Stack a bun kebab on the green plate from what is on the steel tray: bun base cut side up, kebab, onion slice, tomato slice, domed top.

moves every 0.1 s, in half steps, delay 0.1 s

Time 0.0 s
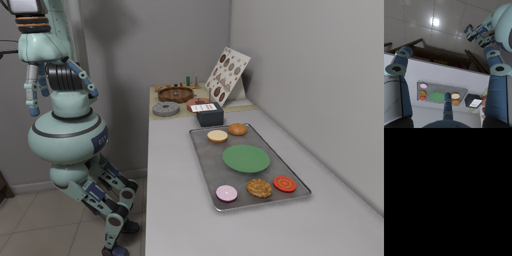C529 R413545372500600500512500599142t500418647i571541647m429541647e383464453

hold
B501499501
B502496503
B504491505
B506486507
B508482510
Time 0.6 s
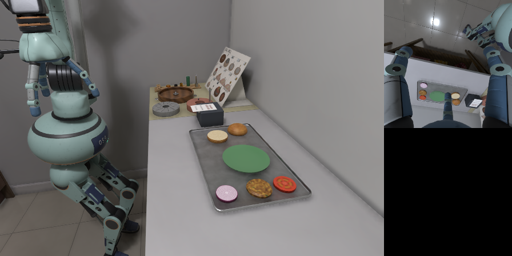C529 R414544371500600500511500599142t500418647i571541647m429541647e384464451

B510478513
B512475515
B514472516
B516469518
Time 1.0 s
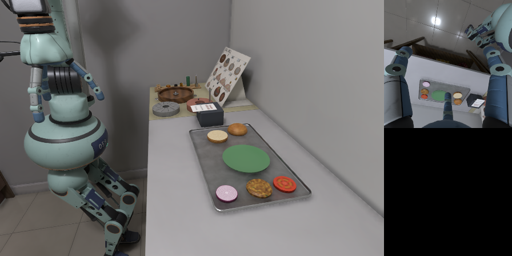C529 R421545363500600500507500600142t500418647i571541647m429541647e388464442

B516467519
B517465520
B518463522
B518463522
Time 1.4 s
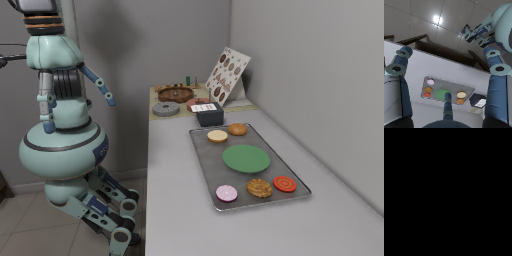C529 R432545351500600500502500600142t500418647i571541647m429541647e395464428

B518463522
B518463521
B518464521
B517466520
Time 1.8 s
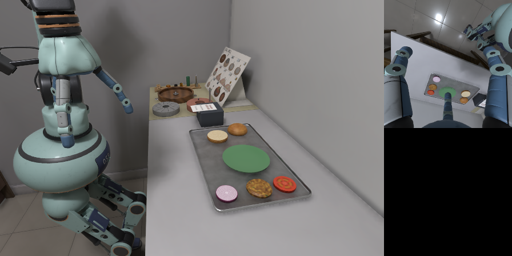C529 R446545338500600500495500600142t500418647i571541647m429541647e404464413

B516467519
B515469518
B513472517
B511476514
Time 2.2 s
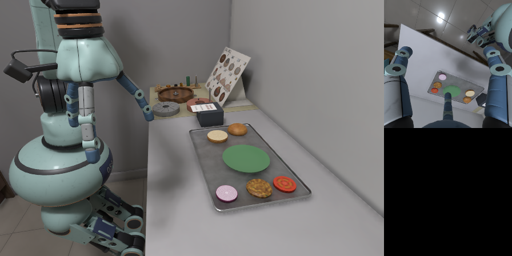C529 R459545327500600500489500599142t500418647i571541647m429541647e413464399

B510479512
B508483510
B506488508
B504492505
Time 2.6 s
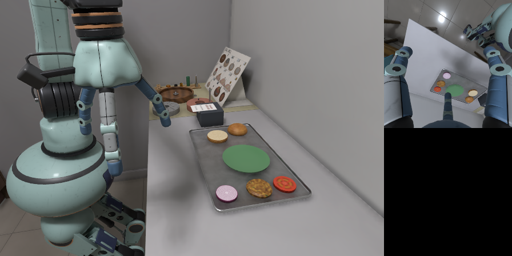C529 R468545321500600500485500599142t500418647i571541647m429541647e419464391

B502496502
hold
hold
hold
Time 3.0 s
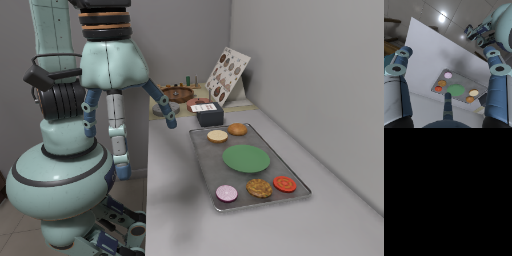C529 R470545320500600500484500599142t500418647i571541647m429541647e420464389

hold
hold
hold
hold
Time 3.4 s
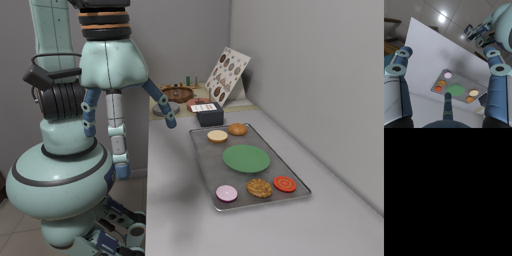C529 R470545320500600500484500599142t500418647i571541647m429541647e420464389

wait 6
R504504512500504500500t500502500i498499500m502499500
R512508527500508500500t500512500i490494500m510494500
R523514552500512500500i490494500m510494500
R530520573500516500500t500510499i491495499m509495499
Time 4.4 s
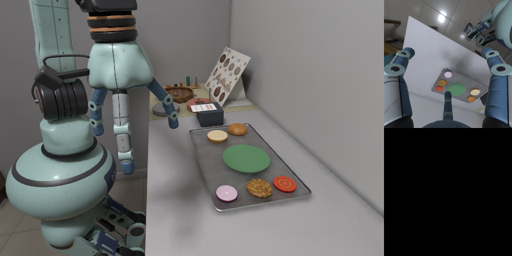C529 R472546324500600500489500599133t500425647i564537647m436537647e420464391

R537524586500518500500t500507499i491495499m509495499
R539526591501518498500t500506500i490495500m510495500
R539528591503518499500t500506500i496497500m504498500
R540528589503518499500t500506500i496498500m504498500
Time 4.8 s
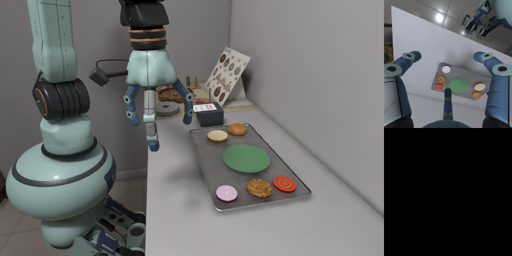C529 R480551343500600499502501600109t500435646i553531647m447531647e417463397

R540530589502518501500t500499500i495497500m505497500
R539532591500518500500t500508501i481489499m519489499
R537532590501516498500t500503500i499500500m501499500
R538532589503516499500t500508500i495497500m505497500
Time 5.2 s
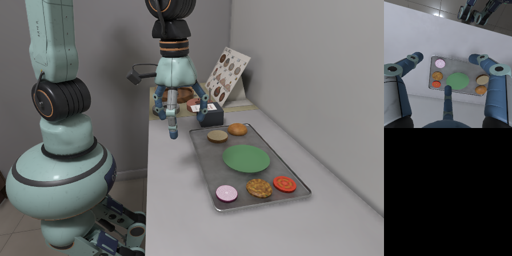C529 R489558362500600499515501599089t500441647i543525646m457525646e417462399

R540532587503518499500t500499499i509505500m491505500
R540534589502518501500
R540536589502518501500
R540538589503518499500t500499500
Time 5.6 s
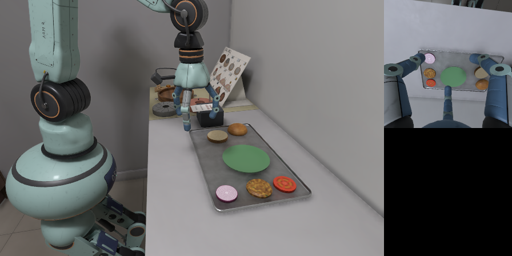C529 R498565382499600499528501596098t500442646i549528647m451528647e421463400

R538538587501518498500
R538540587501518498500
R538542587503518499500
R539544585503518499500
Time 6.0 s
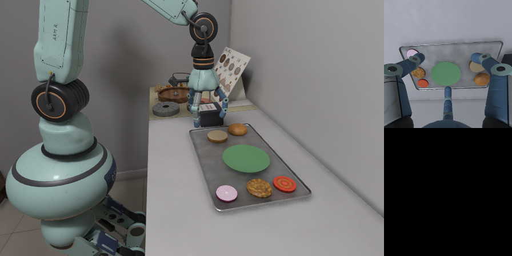C529 R506574401500600499541501591100t500441646i550529646m450529646e429466402

R539546585503518499500
R536548582500516500500
R536554582500518500500
R537558578503518499500
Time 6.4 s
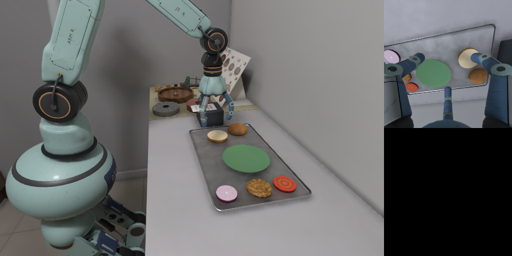C529 R514584420499600499553501585100t500441646i550529646m450529646e441472407

R533564572503518499500
R529568565501518498500
R521564545501516498500
R513560530503516499500
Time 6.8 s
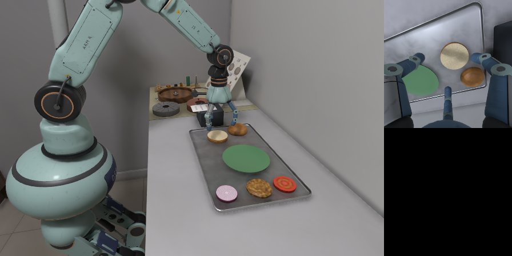C529 R521598435500600499564501577100t500442646i550529646m450529646e453481415

R508544515503514499500
R503526505500510500500
R500512500500506500500
hold
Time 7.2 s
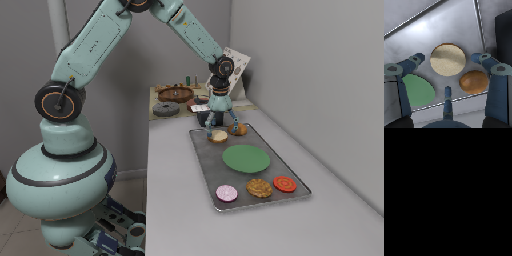C529 R522607438500600500571501571100t500442646i550529646m450529646e459486418

hold
hold
hold
R496514501
R494528500
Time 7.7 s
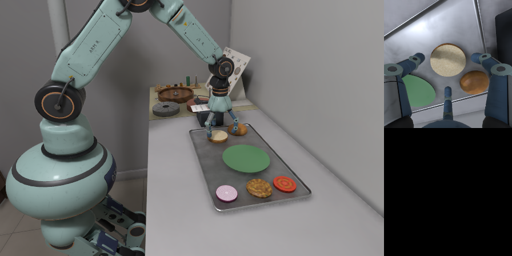C529 R522607437500600500571500570100t500442646i550529646m450529646e459486418

R496534501
R498530499
R500522500
R500516500
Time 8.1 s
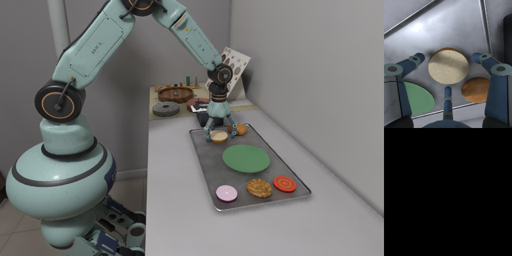C529 R521613438500600500571500570100t500442646i550529646m450529646e462489419

R500510500
hold
R500502500
hold
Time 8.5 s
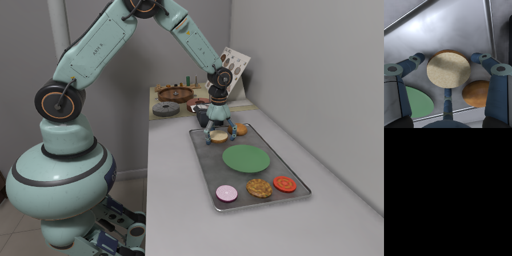C529 R521616438500600500571500570100t500442646i550529646m450529646e463490419

hold
R500500500
Rt500508500i495497500m505497500
R500498500t500503500i498499500m502499500
Rt500503500i497498500m504498500
Rt500501500i498499500
hold
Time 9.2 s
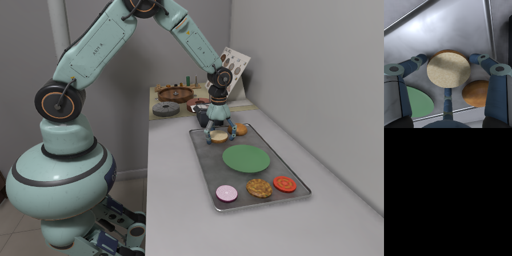C529 R521615438500600500571500570092t500446646i547527646m453527646e463490419

Rt500507500i495497500m505497500
Rt500504500
Rt500505500i495497500m504497500
Rt500502500m503498500
Rt500503500i497498500m503498500
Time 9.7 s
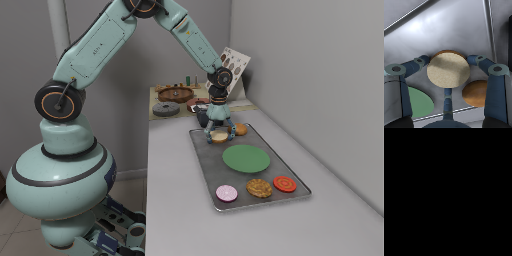C529 R521615438500600500571500570082t500451646i542524646m457524646e463490419

Rt500503500i497498500m503498500
Rm503498500
Rt500503500i497498500m503498500
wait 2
R500498500
R500494500
R501488496
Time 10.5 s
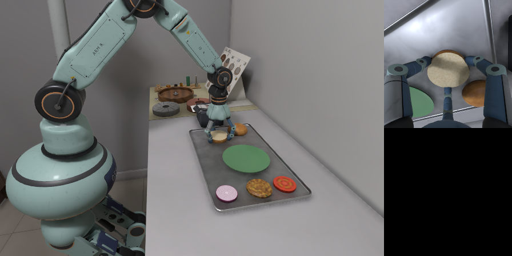C529 R521615438500600500571500570075t500455647i539523647m461522647e463490419

R506482489
R516478470m501500500
R527480450
R536484436i499500500
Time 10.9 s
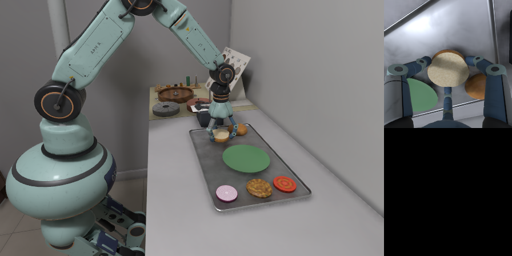C529 R523611433500600500571500571074t500455647i539523647m461523647e462488417

R539490429
R541494427
R541496427
R539498429
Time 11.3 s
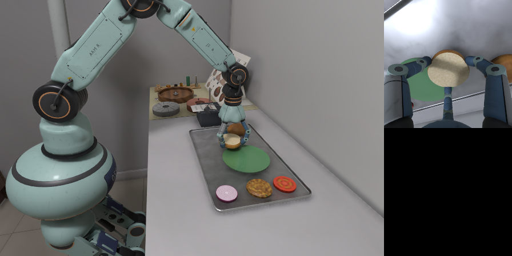C529 R532609418500600500571500570074t500455646i539523647m461523647e465490410

R538502430
R532502441
R527502452
R518502466
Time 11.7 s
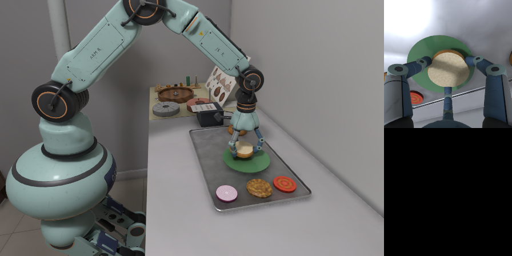C529 R539609403499600500571500570074t500455646i539523647m461523647e469494404

R511502480
R505500491
hold
hold
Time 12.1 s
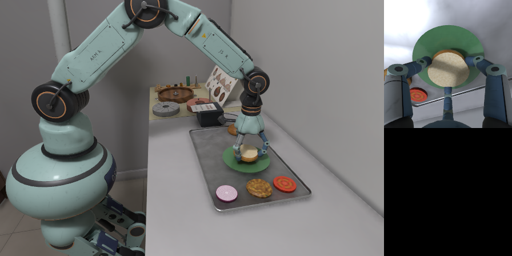C529 R541609399500600500571500570074t500455646i539523647m461523647e471496402

hold
hold
R501510503
R501518503501498498500
R500520500
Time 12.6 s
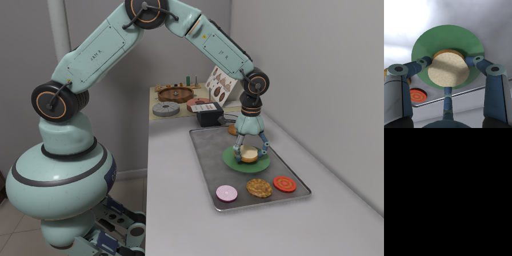C529 R542611400500600500571500571074t500455646i539523647m461523647e471496402

R500516500500500500500
R500512500
R500508500
Rt500498500i502501500m498501500
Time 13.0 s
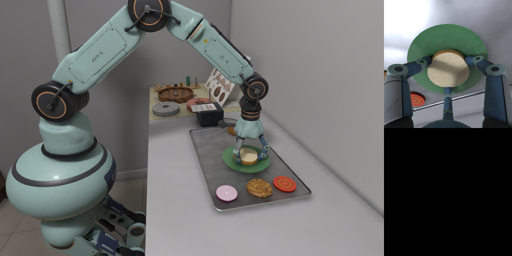C529 R542614400500600500571500571074t500455646i539523647m461523647e472498402

R500498500t500493500i506503500m494503500
Rt500490500i508505500m491505500
R500498500t500491500i507504500
R500496500t500495500
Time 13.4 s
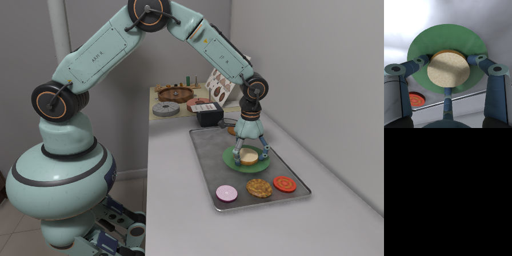C529 R542614400500600500571500571089t500447647i545526647m455526647e472498402

hold
R500498500
hold
hold
R501486490
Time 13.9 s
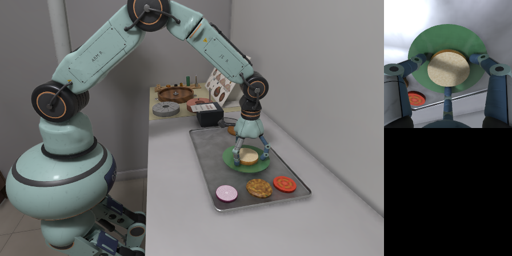C529 R542613400500600500571500571095t500444647i548528647m452528647e472498402

R501472477500502500500t500506500i496498500m504498500
R503470453
R505478430500502500500i496497500m504498500
R505488417500502500500t500501500i498499500
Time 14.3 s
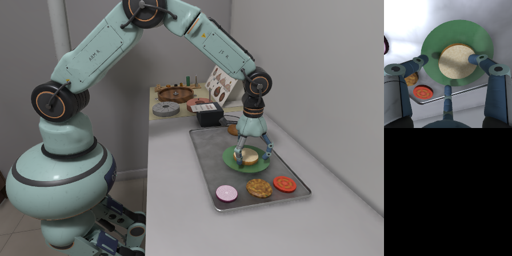C529 R542608392500600500571500570087t500449647i545526647m455526647e470496399

R505496415500504500500t500501500i498498500m503498500
R505502417t500502500i498499500
R506504420i498499500
R505506430498502499500t500501500i499500500
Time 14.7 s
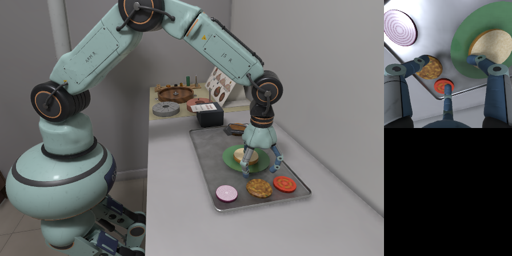C529 R543607374500600501573499569082t500451647i543525647m458524647e471497391

R503506446498504499500
R502504463
R501504477
R501502490
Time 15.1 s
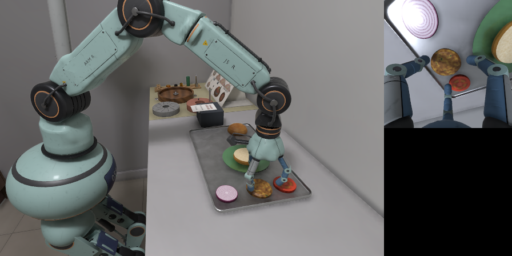C529 R544609363500600500574500567081t500452647i542525647m458524647e472500385

hold
hold
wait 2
R498514499
R496528499502502501500
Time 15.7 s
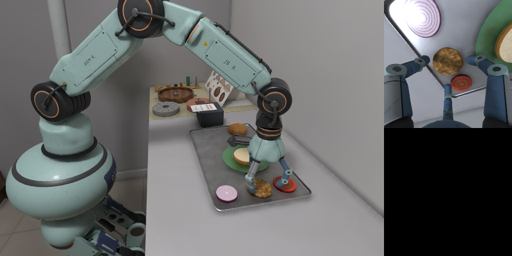C529 R544609363501600500574500567081t500452647i542525647m458524647e472500384

R498530499
R500526500
R499518502
R500510500
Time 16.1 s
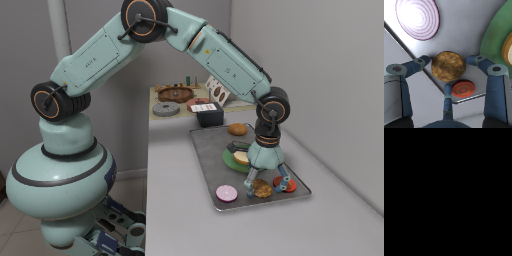C529 R543615362500600501575499567081t500452647i542525647m458524647e474503384

R500504500
Rm499500500
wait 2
Rt500505500i496497500m504497500
hold
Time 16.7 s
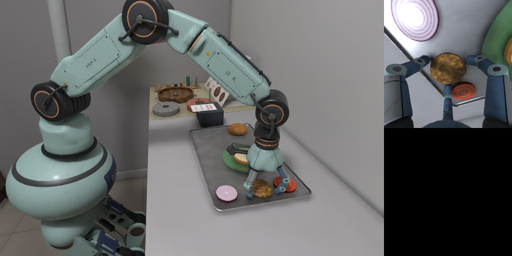C529 R543616363501600501574499567081t500452647i542525647m458524646e474503384

R500504500t500505498i496497499m504498499
Rt500505495i496497497m504498497
Rt500505495i496498496m505497495
Rt500502500i497498499m503498499
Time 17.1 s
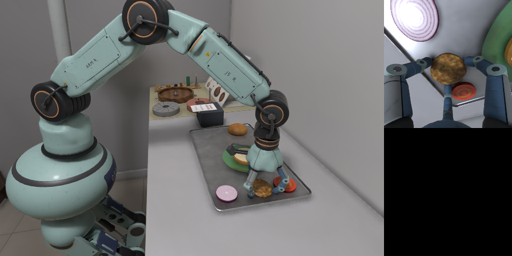C529 R543616363500600501575499567069t500458643i538522645m463521645e474503384

Rt500504499i494497498m506497498
Rt500504499
hold
R500502500
R500504500
